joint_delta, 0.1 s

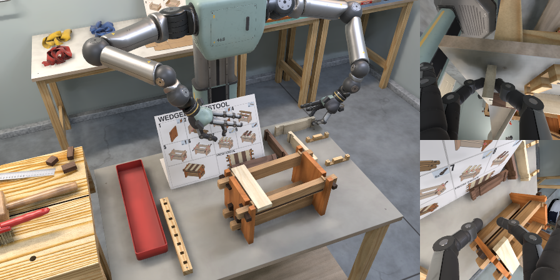R joints 95 71 -101 120 -52 14 71, 482 -199 1080, 14 56 -82, 27 77 57, 22, tips 0 -21 145, 23 103 129, 0 18 147, -23 102 129. L joints 31 80 -65 102 -55 25 -77, 325 329 885, -13 -64 -76, 99 -8 -10, 9, tips 0 14 144, 23 -92 138, 0 -13 145, -23 -91 139. Torso joints 845. Base. Camera 1514 -569 1995, -72 24 -65, 33 94 -3

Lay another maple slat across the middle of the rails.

R500500500500500500500501t500500500r500500500 L500500500500499500500491t500472483i500502501m500541471r500502501 B500500500
